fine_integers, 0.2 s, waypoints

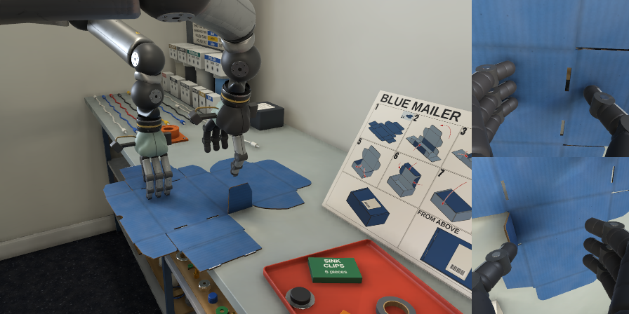R 607 -55 928, -1 30 -95, -3 95 30, 74, tips 0 -47 145, 23 45 146, 0 45 146, -23 45 146. L 473 100 821, -4 -1 -100, -3 100 -1, 75, tips 0 47 145, 23 -46 146, 0 -46 147, -23 -45 147. Base. Camera 254 -783 1265, 43 82 -39, 89 -46 0
60724,-5502,92810,497,-31004,-4755,7428,0,-4692,14487,2303,4506,14632,0,4506,14632,-2303,4507,14633,47266,9960,82105,428,-31002,144,7542,0,4715,14510,2303,-4573,14648,0,-4598,14666,-2303,-4516,14652,0,0,0

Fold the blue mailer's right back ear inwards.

60597,-5641,92768,561,-30998,-4683,7428,0,-4721,14511,2303,4535,14633,0,4534,14633,-2303,4534,14634,47405,10041,81792,517,-30915,-111,7571,0,4751,14549,2303,-4576,14660,0,-4532,14685,-2303,-4887,14681,-5,-13,-2
